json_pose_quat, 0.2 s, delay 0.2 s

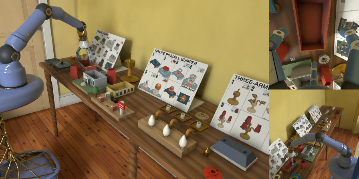R 675 195 118, 17 5 -98, 77 -63 10, 128, tips 0 -73 147, 62 36 147, -62 36 147. Base. Camera -176 -1344 701, 59 67 -44, 76 -65 4
{"arm": {"position": [0.675, 0.195, 0.118], "rotation": [0.012, 0.899, 0.430, 0.087], "gripper": 0.128, "thumb": [0.000, -0.073, 0.147], "index": [0.062, 0.036, 0.147], "middle": [-0.062, 0.036, 0.147]}, "base": [0.000, 0.000, 0.000]}

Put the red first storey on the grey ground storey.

{"arm": {"position": [0.681, 0.198, 0.096], "rotation": [0.011, 0.899, 0.426, 0.099], "gripper": 0.129, "index": [0.063, 0.036, 0.147], "middle": [-0.063, 0.036, 0.147]}}
